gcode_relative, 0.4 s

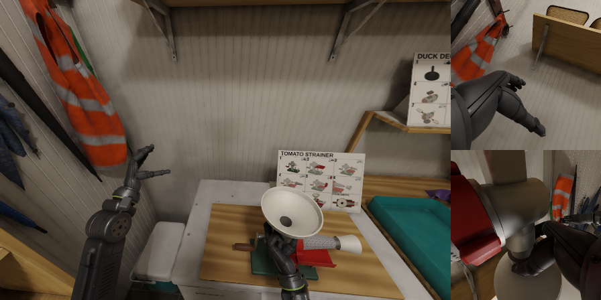R 411 -154 252, 65 -34 68, 51 86 -5, 50, tips 13 8 104, 20 69 105, 5 70 105, -8 36 47, -18 35 43. L 508 243 400, 77 -63 0, -53 -64 -55, 81, tips 13 10 103, 18 -89 104, 3 -90 105, -11 -90 102, -24 -88 86. Base. Camera 141 6 684, 84 6 -54, 7 -100 0

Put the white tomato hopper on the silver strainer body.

T1 G91 G1 X0.6 Y0.2 Z-15.0 A0.0 B0.0 C0.0 S34.8
